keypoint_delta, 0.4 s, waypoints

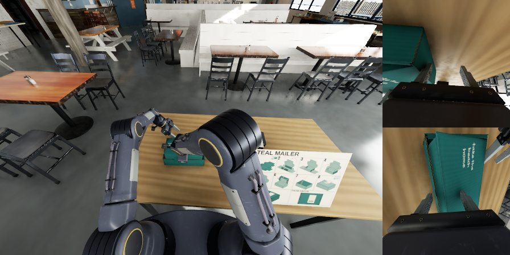R -38 637 399, 2 93 37, 4 -37 93, 70. L -99 682 594, 64 77 -3, 5 0 100, 70. Base. Head 0 46. Camera 743, 0 72 69, 100 0 0

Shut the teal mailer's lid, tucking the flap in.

R501512522496493443497536445 L500500500 B500500500 E500500
